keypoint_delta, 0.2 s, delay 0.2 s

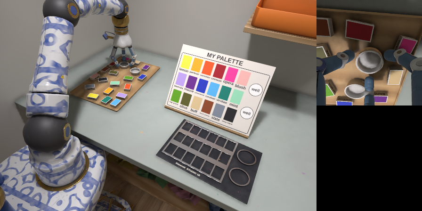R -150 509 933, 0 100 0, 79 -1 61, 56, tips 0 -36 147, 31 18 147, -31 18 147. Base. Camera 540, 2 64 77, 100 -4 0

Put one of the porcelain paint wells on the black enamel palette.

R500506500503500503496500498t500503501i498499501m502499501 B500500500
